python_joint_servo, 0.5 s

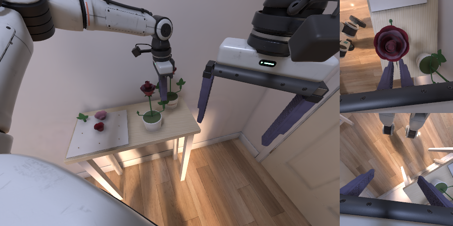R joints 113 13 -82 94 -66 100 -95, 373 0 300, 0 0 -100, 0 100 0, 128. L joints -58 146 48 77 121 -75 -18, 549 276 176, 1 0 -100, 73 68 0, 16. Torso joints 356. Base. Camera 144 38 521, 64 33 -69, 45 -89 0
right.servo_j([1.980, 0.226, -1.436, 1.649, -1.149, 1.752, -1.652])
right.gripper.move(0.128)
left.servo_j([-1.019, 2.544, 0.832, 1.346, 2.114, -1.313, -0.315])
left.gripper.move(0.016)
torso.move(0.356)
base.move(0.000, 0.000, 0.000)

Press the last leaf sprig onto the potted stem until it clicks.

right.servo_j([1.980, 0.225, -1.436, 1.648, -1.149, 1.752, -1.652])
left.servo_j([-0.812, 2.406, 0.794, 1.742, 2.081, -1.300, -0.102])
